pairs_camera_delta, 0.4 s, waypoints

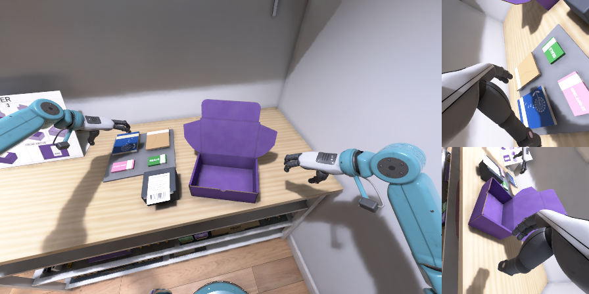R 246 84 509, 0 47 88, -84 -47 26, 60, tips 15 9 125, 21 84 126, 4 84 126. L -450 -42 672, -21 42 88, -82 41 -39, 96, tips 15 22 117, 21 -116 119, 4 -116 120. Base. Head 0 46. Camera 1397, 0 -70 -72

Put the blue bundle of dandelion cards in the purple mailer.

R: position x=-3 y=+0 z=+0 rotation rx=+0.0 ry=+0.1 rz=-0.1 grip=-1 thumb thumb_x=+0 thumb_y=+0 thumb_z=+0 index index_x=+0 index_y=+0 index_z=+0 middle middle_x=+0 middle_y=+0 middle_z=+0 | L: position x=-1 y=+0 z=+1 rotation rx=+0.0 ry=+0.1 rz=-0.1 thumb thumb_x=+0 thumb_y=+0 thumb_z=+0 index index_x=+0 index_y=+0 index_z=-1 middle middle_x=+0 middle_y=-1 middle_z=+0 | base forward=-16 left=+92 turn_left=-6.9 | head pan=+0.3 tilt=+0.2
